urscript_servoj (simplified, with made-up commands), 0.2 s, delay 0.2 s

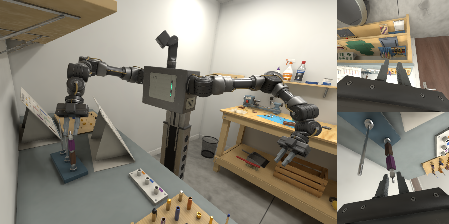R joints 99 17 -102 80 -45 2 103, 684 -13 1055, 37 49 -79, -80 60 0, 23. L joints 72 131 -110 88 -35 51 27, 95 702 974, 59 -32 -74, 54 84 7, 22. Torso joints 772. Base. Camera 917 616 1341, -79 -55 -28, -59 80 9
right: servoj([1.7220, 0.2939, -1.7810, 1.3903, -0.7786, 0.0355, 1.8020])
right: rq_move(203)
left: servoj([1.2501, 2.2827, -1.9160, 1.5372, -0.6027, 0.8904, 0.4738])
left: rq_move(203)
set_torso([0.772])
set_base([0.000, 0.000, 0.0000])

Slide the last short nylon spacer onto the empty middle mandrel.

right: servoj([1.7902, 0.4356, -1.7637, 1.5455, -0.8351, 0.0600, 1.7566])
right: rq_move(194)
set_base([0.000, 0.000, 0.0002])
